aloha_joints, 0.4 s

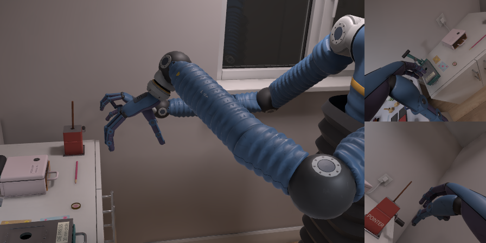R joints 13 45 -9 81 46 11 0, 844 -627 935, 90 0 -44, 44 0 90, 37, tips 15 15 145, 24 68 142, 6 68 142, -9 32 70. L joints 74 24 -71 99 42 -90 67, 774 -24 1084, 0 0 -100, -100 0 0, 116, tips 15 27 139, 23 -111 142, 6 -111 142, -11 -111 137. Torso joints 483. Camera 872 990 1579, -20 -90 -39, -98 20 3
[1.287, 0.414, -1.248, 1.723, 0.732, -1.566, 1.167, 1.00, 0.015, 0.027, 0.139, 0.023, -0.111, 0.142, 0.006, -0.111, 0.142, -0.011, -0.111, 0.137, 0.221, 0.792, -0.159, 1.419, 0.805, 0.195, -0.005, 0.32, 0.015, 0.015, 0.145, 0.024, 0.068, 0.142, 0.006, 0.068, 0.142, -0.009, 0.032, 0.070, 0.483]

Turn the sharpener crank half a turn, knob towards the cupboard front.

done
